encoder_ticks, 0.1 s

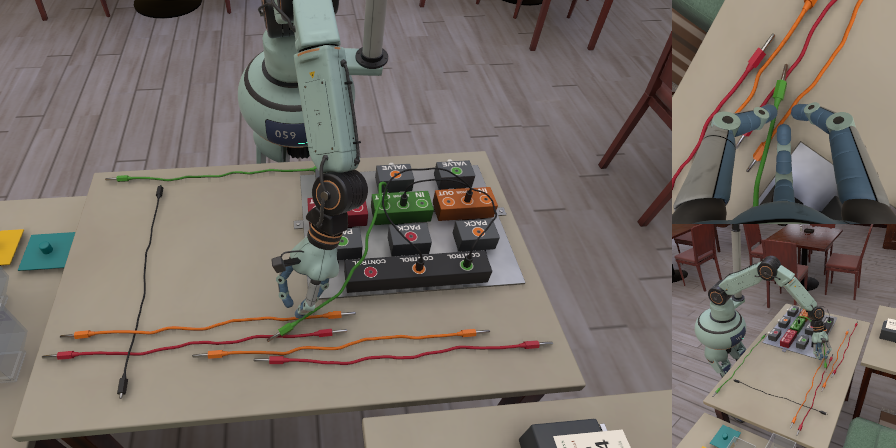R joints -14 45 86 -48 33 -138, 631 62 52, 37 -29 -88, -92 -23 -31, 20, tips 0 -18 146, 16 9 146, -15 9 147. Torso joints 283. Base. Camera 1131 138 884, -65 -1 -76, -3 100 1
1893,2566,3023,1506,2419,475,20,0,-18,146,16,9,146,-15,9,147,283,0,0,2048

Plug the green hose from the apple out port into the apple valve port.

1917,2554,3035,1592,2366,550,19,0,-18,146,16,10,147,-15,9,147,283,0,0,2048
